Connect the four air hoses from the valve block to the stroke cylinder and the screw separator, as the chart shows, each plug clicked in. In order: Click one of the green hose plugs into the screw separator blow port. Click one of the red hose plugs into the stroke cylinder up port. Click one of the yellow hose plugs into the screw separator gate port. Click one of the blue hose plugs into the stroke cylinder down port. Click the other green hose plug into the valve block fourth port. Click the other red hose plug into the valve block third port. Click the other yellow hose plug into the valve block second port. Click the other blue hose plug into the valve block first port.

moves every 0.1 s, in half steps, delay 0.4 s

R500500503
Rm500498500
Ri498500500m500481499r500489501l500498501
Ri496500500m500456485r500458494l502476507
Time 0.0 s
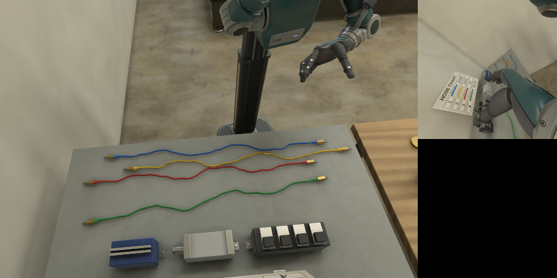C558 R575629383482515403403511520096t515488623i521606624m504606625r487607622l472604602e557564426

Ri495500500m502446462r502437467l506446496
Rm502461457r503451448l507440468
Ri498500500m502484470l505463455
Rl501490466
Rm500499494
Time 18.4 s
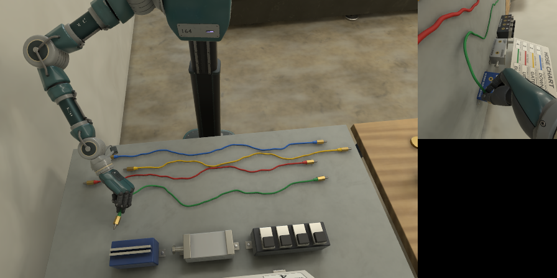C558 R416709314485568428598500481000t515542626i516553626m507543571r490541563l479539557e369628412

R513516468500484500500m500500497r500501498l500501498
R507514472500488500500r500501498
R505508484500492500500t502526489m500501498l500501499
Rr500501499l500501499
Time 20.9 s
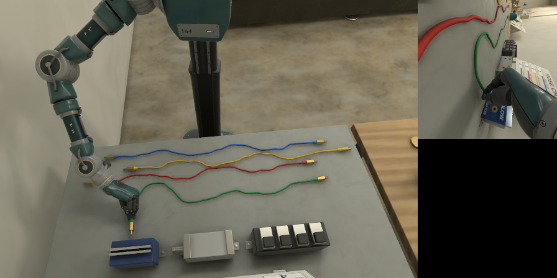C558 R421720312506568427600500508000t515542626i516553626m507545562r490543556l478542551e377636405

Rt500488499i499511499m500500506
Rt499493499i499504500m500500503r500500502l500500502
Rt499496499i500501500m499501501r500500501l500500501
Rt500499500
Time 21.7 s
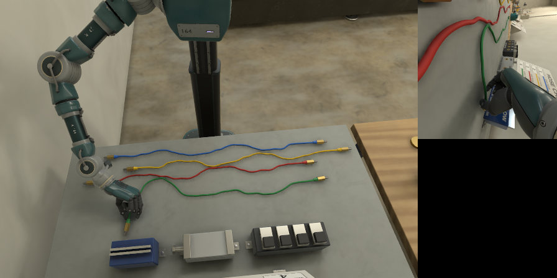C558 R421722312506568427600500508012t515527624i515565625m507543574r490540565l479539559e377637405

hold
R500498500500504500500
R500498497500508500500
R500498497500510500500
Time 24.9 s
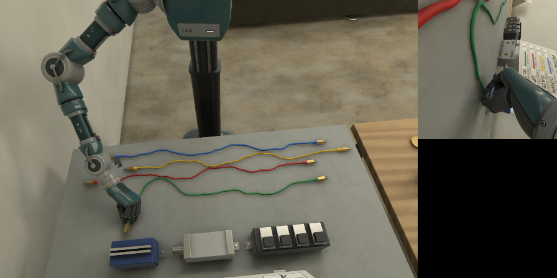C558 R419722308488568427599499483000t515536623i516558624m506544569r490541561l478540555e378640407

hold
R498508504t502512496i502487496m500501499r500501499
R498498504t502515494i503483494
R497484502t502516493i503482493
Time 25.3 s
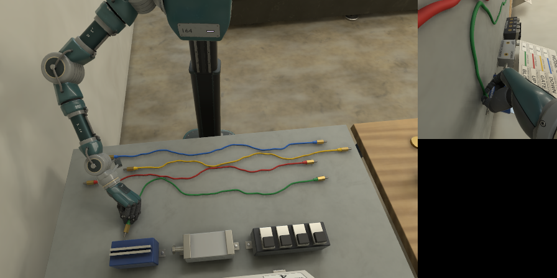C558 R419722308488568427599499483000t515536623i516558624m507544564r490542557l478542552e378640407

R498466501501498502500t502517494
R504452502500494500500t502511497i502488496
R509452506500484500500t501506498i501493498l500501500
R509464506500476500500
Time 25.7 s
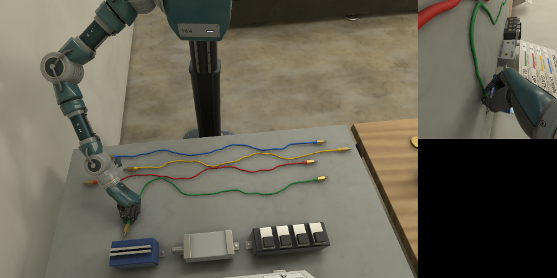C558 R419722309488568428599500483000t515537623i516557624m507545563r490543556l478541551e377640407

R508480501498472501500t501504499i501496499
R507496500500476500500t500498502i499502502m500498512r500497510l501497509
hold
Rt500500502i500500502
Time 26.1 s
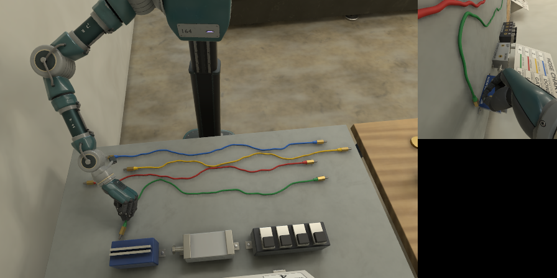C558 R419713309493568427600500490000t515540622i517552623m507545563r490543556l478542551e375633406

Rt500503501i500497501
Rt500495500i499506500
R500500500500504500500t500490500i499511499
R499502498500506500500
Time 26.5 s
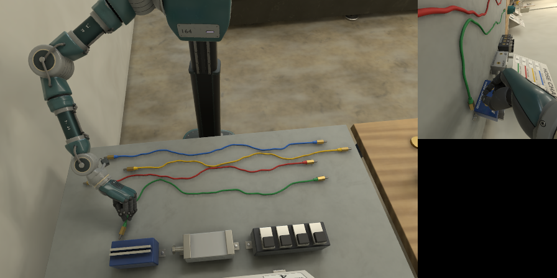C558 R421713309502568427600500503000t515538624i516554625m507543573r490540565l479539559e375631403

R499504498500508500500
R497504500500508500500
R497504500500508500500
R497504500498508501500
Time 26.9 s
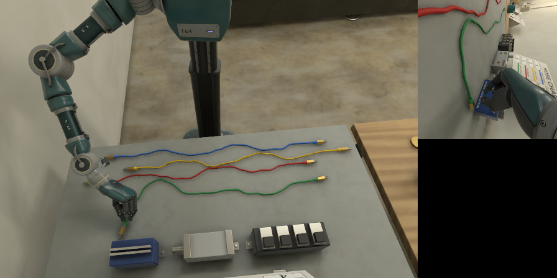C558 R420713308501568427600500502004t515533625i516560625m507543575r490540566l479539560e375631403

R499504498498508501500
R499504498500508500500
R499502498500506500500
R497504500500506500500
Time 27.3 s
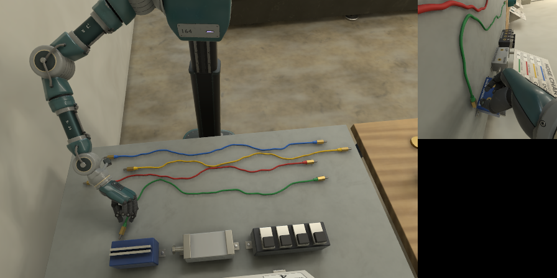C558 R419714308497568427600500496009t515530625i515564625m507543575r490540566l479539560e375631404

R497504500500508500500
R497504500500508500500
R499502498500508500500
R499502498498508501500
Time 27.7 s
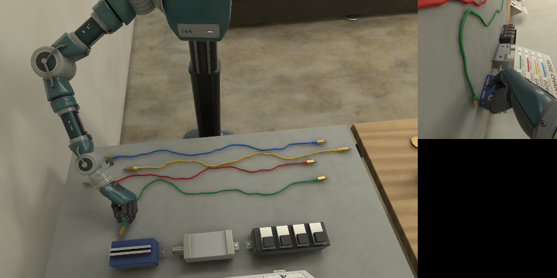C558 R418715307494568427600500491009t515530625i515564625m507543575r490540566l479539560e376633404

R499502498498508501500
R497504500500508500500
R500504500500506500500
R500506500500506500500
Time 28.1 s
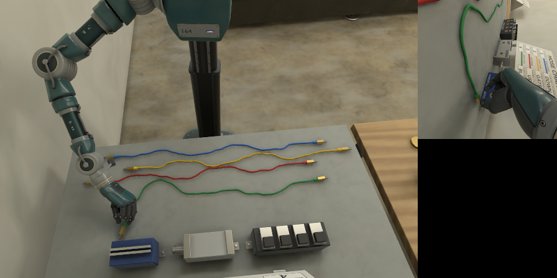C558 R417716307490568428599500486009t515530625i515564625m507543575r490540566l479539560e376634405

R500510500500506500500
R497516500
R500520500
R501520502
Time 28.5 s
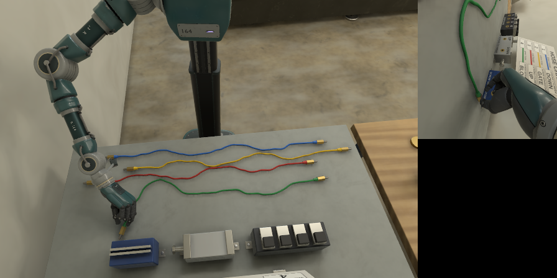C558 R416717306486568428598500481009t515530625i515564625m507543575r490540566l479539560e376635405

R502520503
R501516502
hold
hold
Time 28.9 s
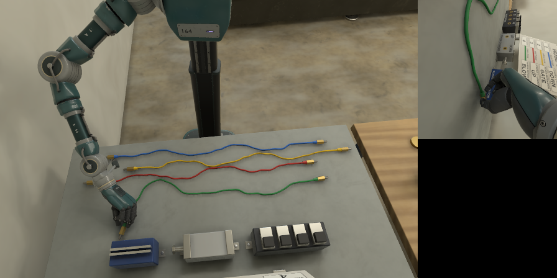C558 R416720305485568429598500479009t515530625i515564625m507543575r490540566l479539560e377638406

R501510502501500502500t502500500
Rt502504500i500499501
Rt501506500i500497501
R501512502i500496501
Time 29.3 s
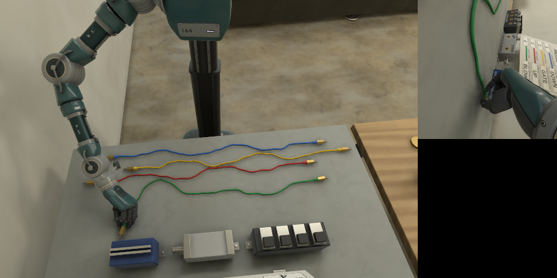C558 R416722306485568428598499479009t514529625i515564625m507543575r490540566l479539560e378640406

Rt501506500i501494500
Rt501506500i501493500
Rt501504500i501492500
Rt501505498i501494498
Rt502510496i502489495m500500497r500500498l500500498
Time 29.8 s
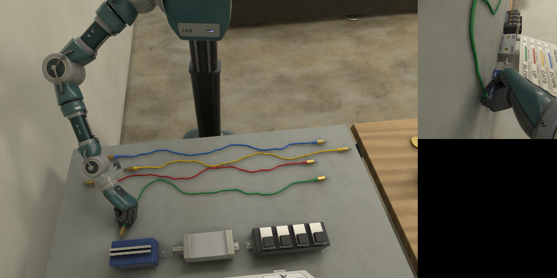C558 R416722306485568428598499479003t514534625i515561626m507543575r490540566l479539560e379641406

Rt502515494i503485493r500500497l501500497
Ri503483494m500500497
Rm500500497r500500497l501501497
Rm500500497r500500497
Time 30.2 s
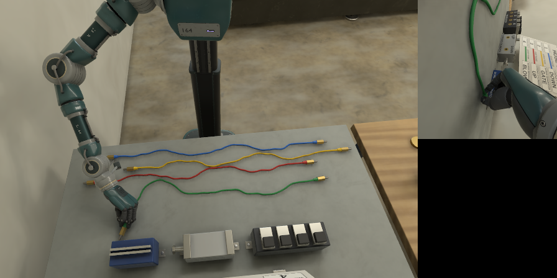C558 R417722306485568428598499479000t514536625i515559627m507543574r490540566l479539560e379641406

Rm500500497l500500498
Rm500500497r500501497l500500498
hold
Rm500500497r500501497l500501498
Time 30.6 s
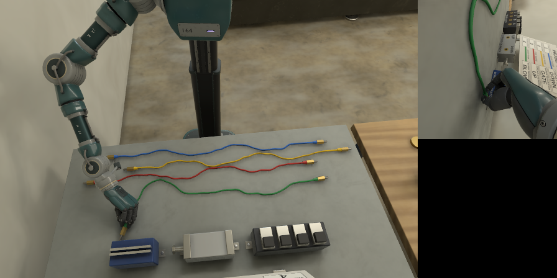C558 R417722305485568428598499479000t515537624i516559626m507544570r490540562l479540556e379641406

R494506502t502518493i504478491m500500497l500501498
R494496502t502520492i504477490m500500497r500501498
R494484502m500501498l500501499
R499472506501498502500i503477490r500501499l500501499
R506460508501494502500
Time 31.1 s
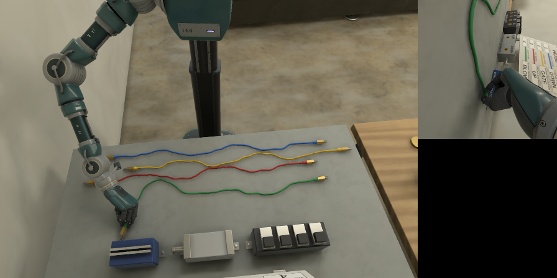C558 R417722305485568428598499479000t515537624i516559626m507544566r490541558l478540553e379641406

R510450507498488501500t507513496i499485494m500501499r500501499
R514458509500480500500t509508498i500490496
R518478514500472500500i501490497
R518494511500470500500t507510497
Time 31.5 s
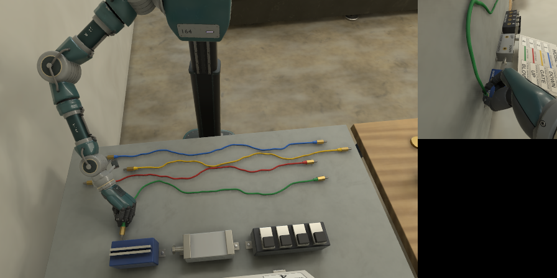C558 R416718306485568428598500480000t510539623i518557626m507545563r490542556l478542551e377638406

R516502508500474500500t503511497i501490497
R513504498500480500500
R512508489500486500500
R510508487500492500500
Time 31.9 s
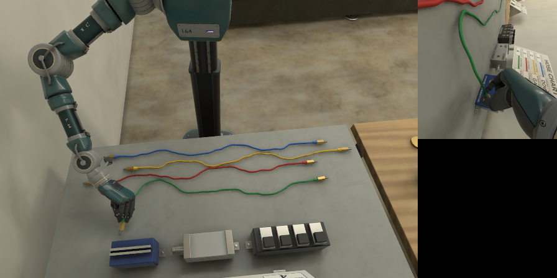C558 R419712308496568427600500494001t516536624i516558626m507546562r490543556l478542551e375630405

hold
R503500500
Rt500511496i502490496
hold
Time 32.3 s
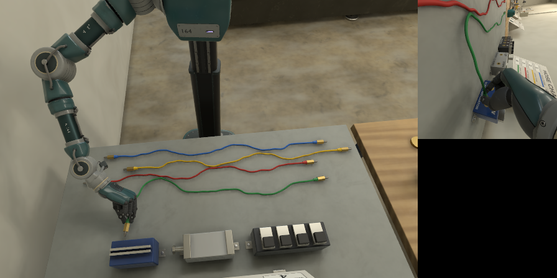C558 R421713306506568427600500508001t517536625i516558626m507546562r490543556l478542551e377631402

Rt500513496i502488496
R502500499500496500500t501514496i502487496
R500500497498490501500i502486495
R502500496498488501500
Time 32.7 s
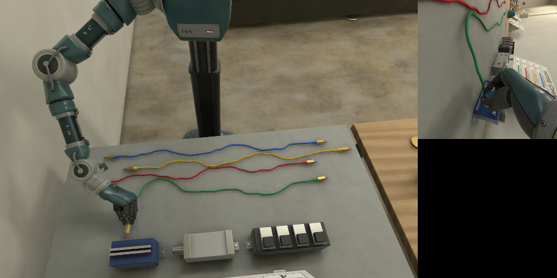C558 R422714306506568427600500508001t516536624i516558626m507546562r490543556l478542551e378632400

R500498497497488500500
R502498496497488500500
R502498496497488500500
R502498493
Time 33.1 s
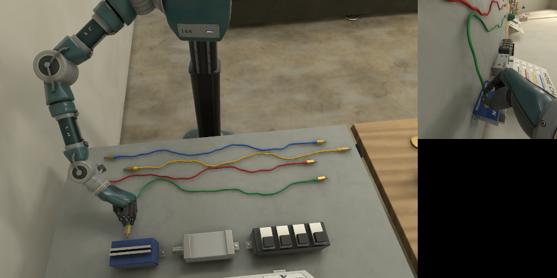C558 R422714305509568427599500512000t515536625i516558626m507546562r490543556l478542551e379632400

R501500492500496500500
R503500488
R503498488
R503496488500504500500
